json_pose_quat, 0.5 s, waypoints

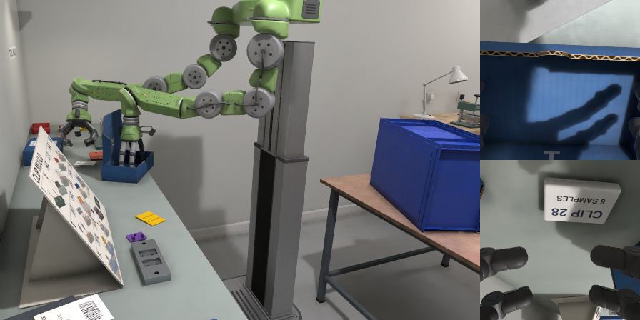R 669 -233 87, 11 57 -82, -98 19 0, 46, tips 19 -31 130, 18 31 131, -18 31 131, -18 -31 131. L 481 -90 47, 0 1 -100, 44 90 0, 126, tips 19 71 147, 18 -73 147, -18 -74 147, -18 73 147. Base. Camera 683 1350 505, -40 -87 -29, -92 40 5
{"right": {"position": [0.669, -0.233, 0.087], "rotation": [0.233, -0.606, 0.736, 0.192], "gripper": 0.046, "thumb": [0.019, -0.031, 0.130], "index": [0.018, 0.031, 0.131], "middle": [-0.018, 0.031, 0.131], "ring": [-0.018, -0.031, 0.131]}, "left": {"position": [0.481, -0.090, 0.047], "rotation": [0.000, -0.223, -0.975, -0.003], "gripper": 0.126, "thumb": [0.019, 0.071, 0.147], "index": [0.018, -0.073, 0.147], "middle": [-0.018, -0.074, 0.147], "ring": [-0.018, 0.073, 0.147]}, "base": [0.000, 0.000, 0.000]}

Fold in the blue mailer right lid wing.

{"right": {"rotation": [0.232, -0.606, 0.736, 0.193]}, "left": {"position": [0.482, -0.091, 0.035], "thumb": [0.018, 0.074, 0.146]}}
